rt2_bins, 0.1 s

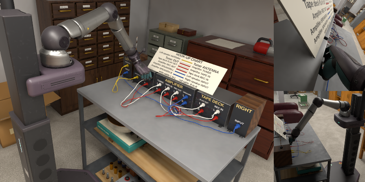R 689 26 67, 23 0 -97, 0 -100 0, 1, tips 14 36 105, 18 59 108, 7 45 63, -11 43 55, -22 42 51. Base. Camera -349 -902 697, 64 62 -46, 72 -69 6

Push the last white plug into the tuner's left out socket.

0 126 128 127 128 128 128 237 128 128 128 128 128 128 128 128 128 128 128 128 128 128 128 128 128 128
